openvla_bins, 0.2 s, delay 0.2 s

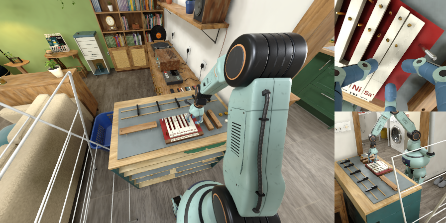R 179 58 773, -4 64 76, 97 -17 19, 38, tips 0 -28 147, 23 14 146, -22 14 146. Base. Head -14 49. Camera 687, 0 -66 -75

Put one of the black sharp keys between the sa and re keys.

128 124 124 128 128 128 70 128 128 128 129 128 128 129 127 128 128 128 128 128 128
